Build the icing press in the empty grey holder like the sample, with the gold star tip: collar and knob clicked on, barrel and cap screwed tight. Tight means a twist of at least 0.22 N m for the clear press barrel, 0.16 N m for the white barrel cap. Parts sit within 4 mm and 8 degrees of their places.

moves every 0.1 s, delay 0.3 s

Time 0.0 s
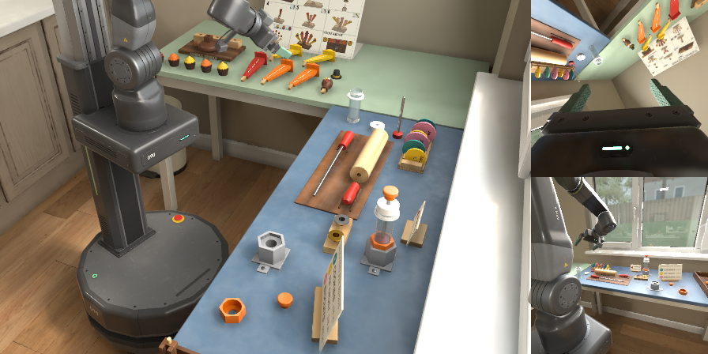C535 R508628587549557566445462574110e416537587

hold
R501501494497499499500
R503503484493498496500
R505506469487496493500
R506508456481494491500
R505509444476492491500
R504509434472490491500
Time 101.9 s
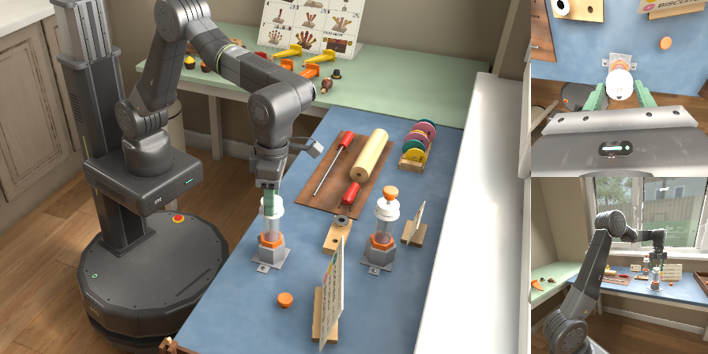C535 R504673468500600500492500400055e454597544

R499499501500443500500
R499499501500443500487
R500499500500444500500
R500500500500448500500
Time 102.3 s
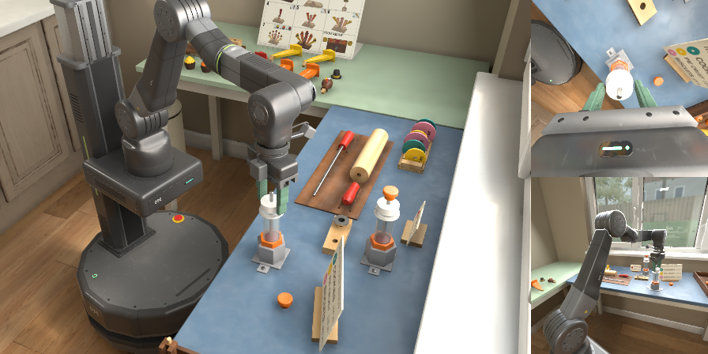C535 R504673468500600500569500427055e454597544

R500500501500466500500
R500499501500486500500
R500500501500498500500
R499500501500503500494
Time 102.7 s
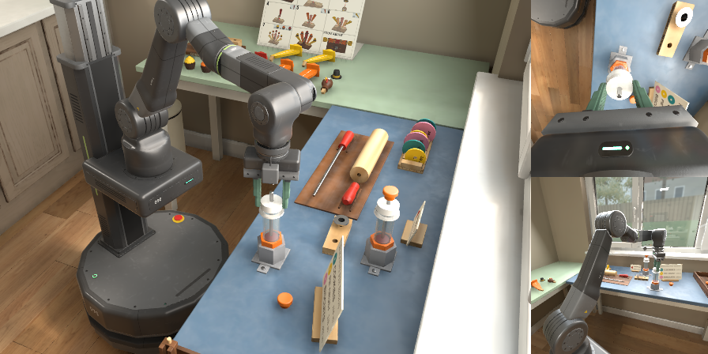C535 R504673468500600500600500495046e454597544

R499502501500509500500
R499503501500518500500
R500504501500534500500
R500504501500549500500
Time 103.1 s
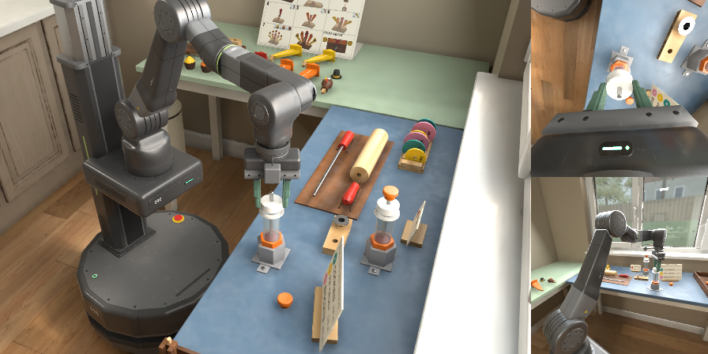C535 R504673468500600500600500498046e454597544

R500504501500556500500
R500504501500558500500
R500504501500558500500
R500504501500558500500
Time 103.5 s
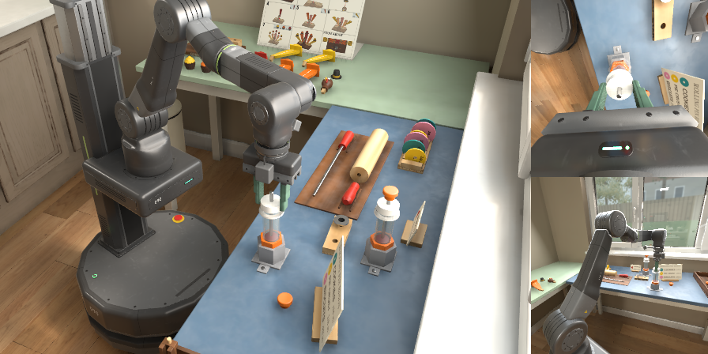C535 R504673468500600500584500446046e454597544

R500504501500558500500
R500504501499558500500
R500504501499558500500
R500504501500558500500
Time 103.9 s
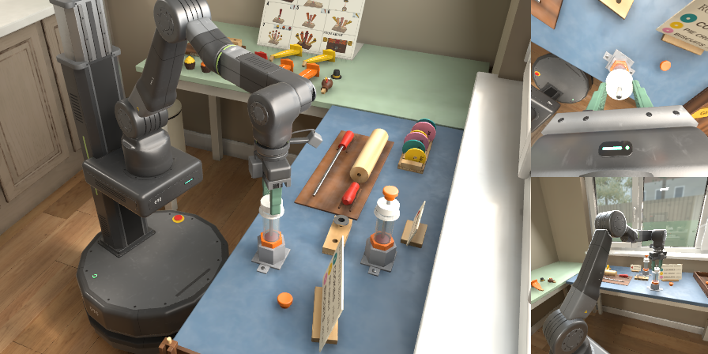C535 R504673468500600500517500401046e454597544

R500504501500558500500
R500504501500558500500
R500504501500558500500
R500504501500558500500
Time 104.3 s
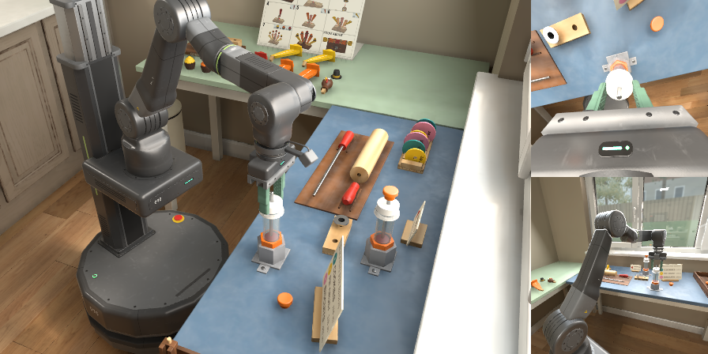C535 R504673468500600500438500422046e454597544

R500504501500558500500
R500504501500558500500
R500504501500558500500
R499504501500558500500
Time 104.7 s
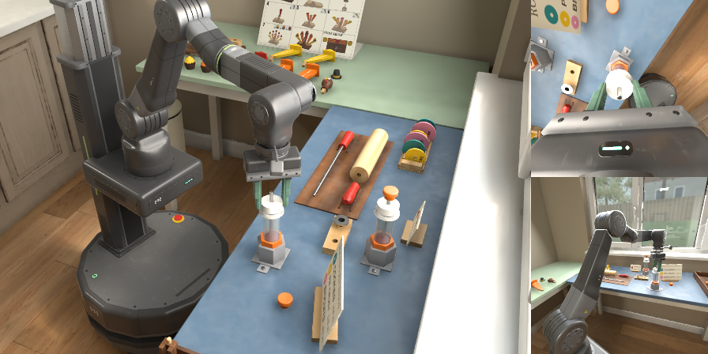C535 R504673468500600500400500494046e454597544

R499504501500558500500
R499504501500558500500
R499504501500558500500
R499504501500558500500
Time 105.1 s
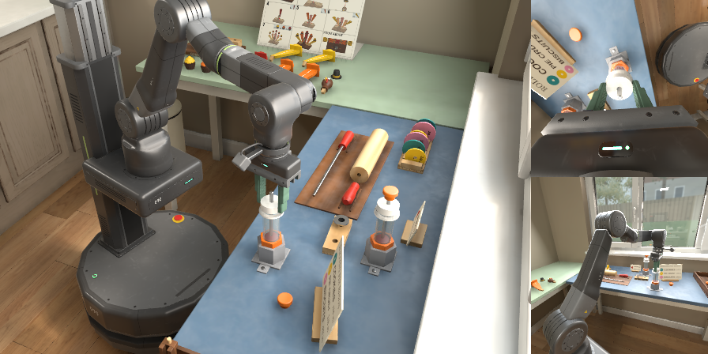C535 R504673468500600500429500570046e454597544

R499504501499557500500
R499504501499553500500
R499502501500535500500
R499501501500515500500
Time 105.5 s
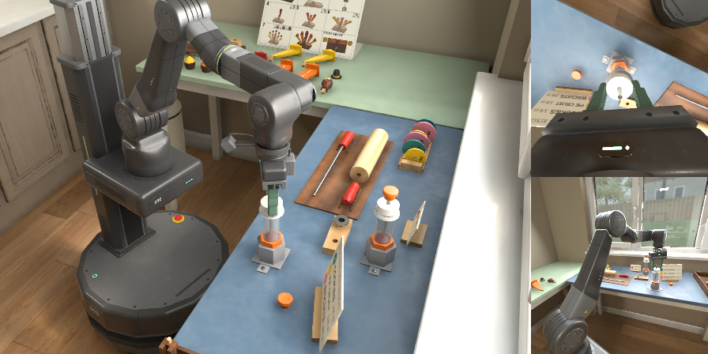C535 R504673468500600500503500600047e454597544

hold
hold
R499501501500502500515
hold
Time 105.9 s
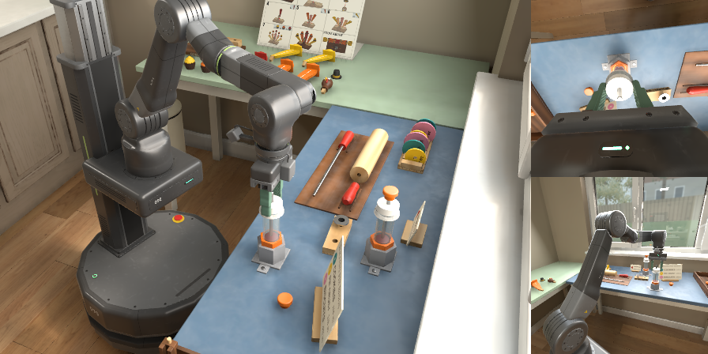C535 R504674468500600500541500591047e454597544

hold
hold
hold
hold
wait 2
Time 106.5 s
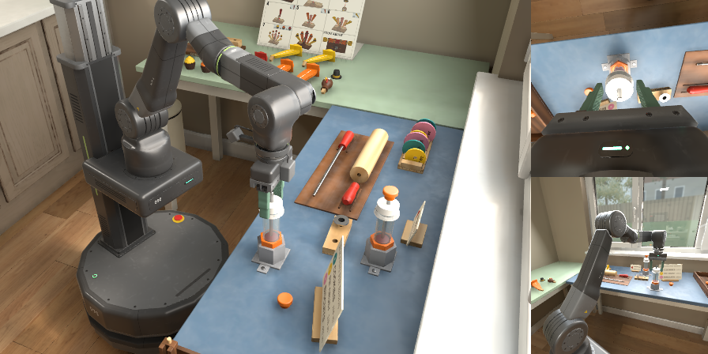C535 R504674468500600500542500591061e454597544

R500486501
R500472500500499500491
R500457498499496499500
R501450494499492499500
R503448486498480497500
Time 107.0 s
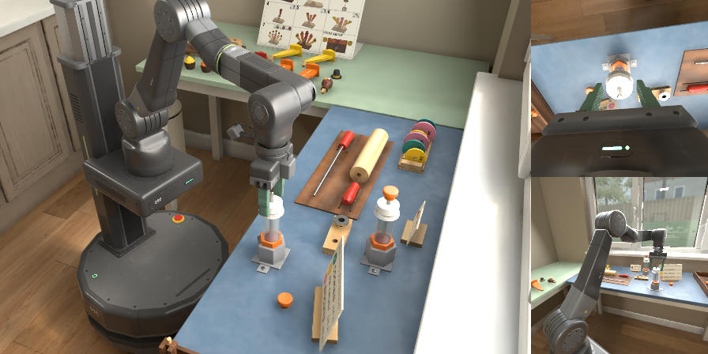C535 R504671468500600500542500591061e454597544

R505454478497468496500
R506468472496462496500
R506482470495460496500
R506493470493458496500
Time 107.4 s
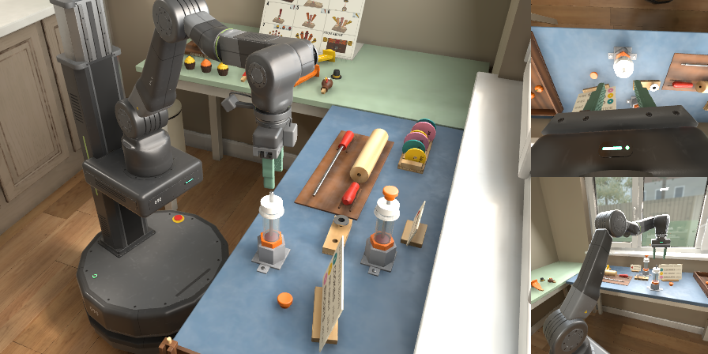C535 R505650464503600498522501598052e453597544

R505499471492458496500
R504506473491459497500
R504513476490459497500
R503518480489459498500
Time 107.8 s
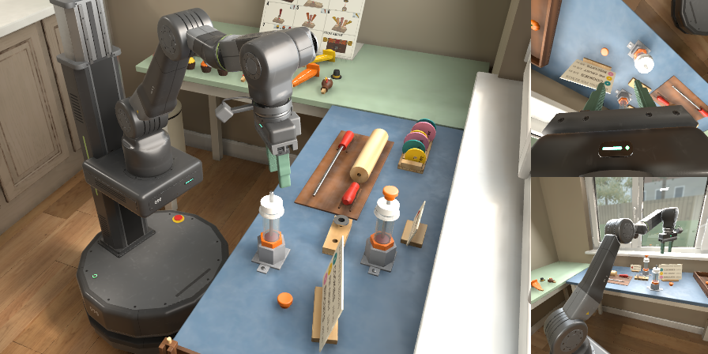C535 R508643451511599494464510593052e457604535

R503523483488459498500
R503528485488459499500
R502531487487460500500
R502535489486460500500
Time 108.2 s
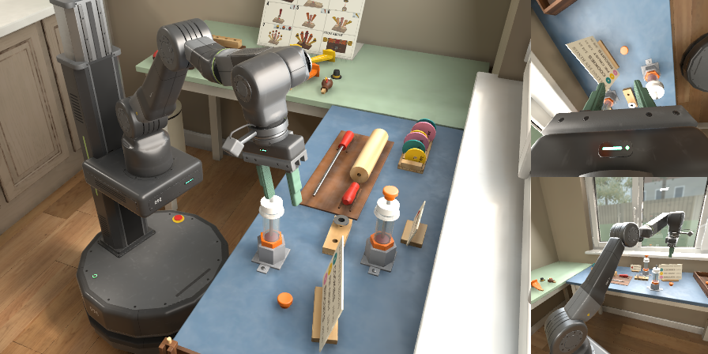C535 R510650441520597489419523554052e456607529

R502538492485460500500
R501540494484462501500
R501541495484463501500
R501540497484465502500
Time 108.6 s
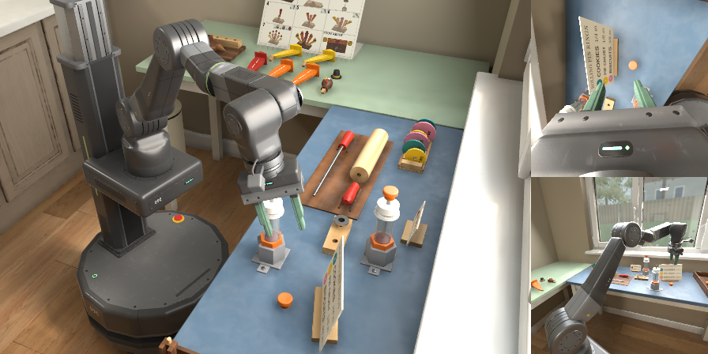C535 R511664435528595485404528494052e454607528

R500540498485468502500
R501538499485471502500
R501536499486473502500
R501529501489478502500
